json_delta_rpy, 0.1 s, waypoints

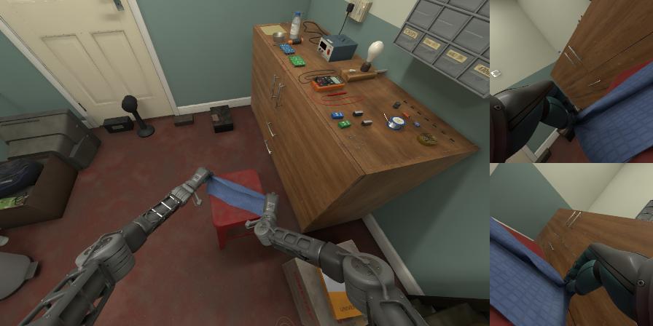R 606 -67 483, 54 -13 -83, 83 -9 55, 0, tips 10 39 124, 22 49 125, 4 54 128, -13 47 122. L 695 270 489, 55 -13 -82, -77 30 -56, 0, tips 16 -47 123, 22 -57 127, 5 -37 120, -12 -47 122. Base. Head 8 55. Camera 231 10 1320, 57 8 -82, 14 -99 0

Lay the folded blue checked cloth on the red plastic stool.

{"right": {"position": {"x": 0.0, "y": -0.4, "z": 1.2}, "rotation": {"roll": 0.0, "pitch": 0.1, "yaw": -0.1}, "thumb": {"thumb_x": 11.4, "thumb_y": 46.1, "thumb_z": -28.3}, "index": {"index_x": -4.5, "index_y": -27.6, "index_z": -15.5}, "middle": {"middle_x": 0.9, "middle_y": -19.1, "middle_z": -10.4}, "ring": {"ring_x": 0.0, "ring_y": 0.8, "ring_z": 0.0}}, "left": {"position": {"x": 0.7, "y": -0.1, "z": 0.2}, "rotation": {"roll": -0.1, "pitch": 0.1, "yaw": 0.0}, "thumb": {"thumb_x": 6.5, "thumb_y": -38.0, "thumb_z": -25.4}, "index": {"index_x": -4.5, "index_y": 33.9, "index_z": -17.1}, "middle": {"middle_x": 0.2, "middle_y": 2.8, "middle_z": -2.5}, "ring": {"ring_x": 0.0, "ring_y": 0.1, "ring_z": 0.0}}, "base": {"forward": 0.0, "left": -0.2, "turn_left": -0.1}, "head": {"pan": 0.1, "tilt": 0.0}}
